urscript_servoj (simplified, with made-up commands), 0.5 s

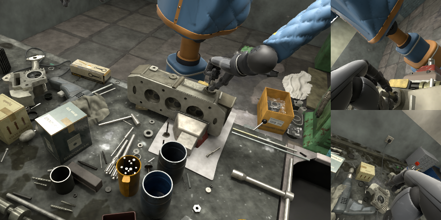R joints 106 0 -106 85 -112 74 -89, 524 79 366, 0 0 -100, 100 0 0, 96, tips 17 -13 122, 29 106 123, 6 107 125, -18 107 121. L joints 65 102 -106 109 -37 54 42, 220 424 182, 23 -21 -95, 20 97 -17, 2, tips 16 -33 123, 25 -59 125, 6 -45 63, -14 -43 56. Torso joints 503. Camera 712 892 647, -42 -61 -68, -87 49 9
right: servoj([1.8538, 0.0019, -1.8430, 1.4803, -1.9468, 1.2843, -1.5542])
right: rq_move(0)
right: set_thumb([0.017, -0.013, 0.122])
right: set_index([0.029, 0.106, 0.123])
right: set_middle([0.006, 0.107, 0.125])
right: set_ring([-0.018, 0.107, 0.121])
left: servoj([1.1281, 1.7775, -1.8581, 1.9062, -0.6421, 0.9400, 0.7323])
left: rq_move(250)
left: set_thumb([0.016, -0.033, 0.123])
left: set_index([0.025, -0.059, 0.125])
left: set_middle([0.006, -0.045, 0.063])
left: set_ring([-0.014, -0.043, 0.056])
set_torso([0.503])

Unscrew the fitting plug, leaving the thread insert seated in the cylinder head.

right: servoj([1.8528, -0.0007, -1.8435, 1.4769, -1.9471, 1.2840, -1.5551])
left: servoj([1.2641, 2.0453, -2.1629, 2.2169, -0.3053, 0.2035, 0.8224])
left: rq_move(255)
left: set_thumb([0.020, -0.040, 0.121])
left: set_index([0.024, -0.050, 0.122])
